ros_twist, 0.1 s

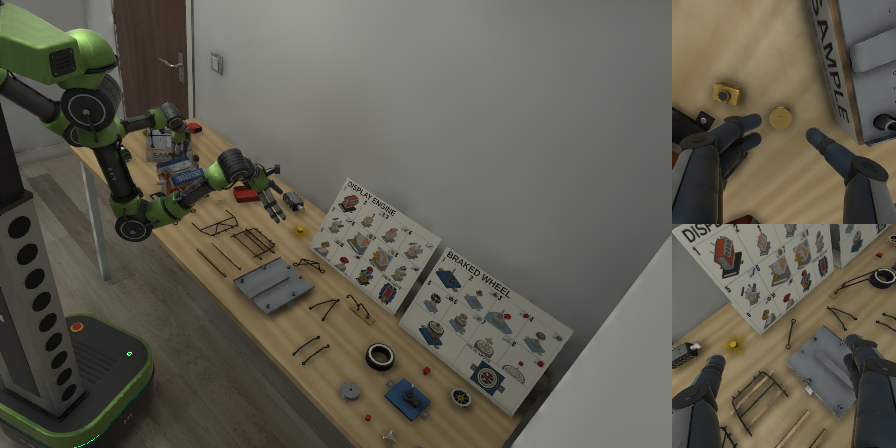R 401 -606 260, 30 -57 -77, -88 -47 0, 126, tips 0 -75 146, 12 74 147, -12 74 147. L 697 6 67, 0 0 -100, 98 19 0, 48, tips 0 33 146, 12 -32 147, -12 -32 147. Base. Camera -744 -1130 1153, 77 22 -60, 38 -91 16

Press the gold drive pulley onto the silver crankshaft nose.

right_twist: {linear: {x: 0.000, y: 0.000, z: 0.000}, angular: {x: 0.00, y: 0.00, z: 0.00}}
right_gripper: {position: 0.126}
right_thumb: {thumb_x: 0.000, thumb_y: 0.000, thumb_z: 0.000}
right_index: {index_x: 0.000, index_y: 0.000, index_z: 0.000}
right_middle: {middle_x: 0.000, middle_y: 0.000, middle_z: 0.000}
left_twist: {linear: {x: 0.000, y: 0.000, z: 0.000}, angular: {x: 0.00, y: 0.00, z: 0.00}}
left_gripper: {position: 0.048}
left_thumb: {thumb_x: 0.000, thumb_y: 0.000, thumb_z: 0.000}
left_index: {index_x: 0.000, index_y: 0.000, index_z: 0.000}
left_middle: {middle_x: 0.000, middle_y: 0.000, middle_z: 0.000}
cmd_vel: {linear: {x: 0.000, y: 0.000}, angular: {z: 0.00}}
